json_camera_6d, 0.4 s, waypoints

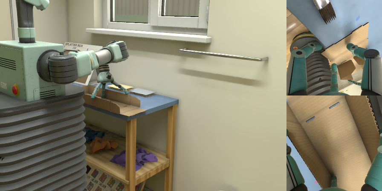R -197 17 1669, 13 99 -1, -98 13 14, 142, tips 0 -110 127, 95 56 128, -95 55 129. L -494 -23 1842, 40 91 8, 61 -34 72, 74, tips 0 45 147, 39 -22 147, -39 -23 147. Base. Camera 483, 2 -97 -26
{"right": {"position": [-0.197, 0.017, 1.669], "rotation": [-0.138, 0.009, -0.990, -0.982, 0.130, 0.138], "gripper": 0.142, "thumb": [0.000, -0.110, 0.127], "index": [0.095, 0.056, 0.128], "middle": [-0.095, 0.055, 0.129]}, "left": {"position": [-0.494, -0.023, 1.842], "rotation": [-0.679, 0.239, 0.694, 0.613, -0.336, 0.715], "gripper": 0.074, "thumb": [0.000, 0.045, 0.147], "index": [0.039, -0.022, 0.147], "middle": [-0.039, -0.023, 0.147]}, "base": [0.000, 0.000, 0.000]}

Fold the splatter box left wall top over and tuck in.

{"right": {"position": [-0.197, 0.027, 1.668], "rotation": [-0.127, -0.014, -0.992, -0.987, 0.097, 0.126], "gripper": 0.142, "thumb": [0.000, -0.104, 0.132], "index": [0.096, 0.055, 0.128], "middle": [-0.095, 0.056, 0.129]}, "left": {"position": [-0.468, -0.063, 1.823], "rotation": [-0.679, 0.239, 0.694, 0.612, -0.336, 0.716], "gripper": 0.074, "thumb": [0.000, 0.045, 0.147], "index": [0.039, -0.022, 0.146], "middle": [-0.039, -0.022, 0.147]}, "base": [0.000, 0.000, 0.000]}
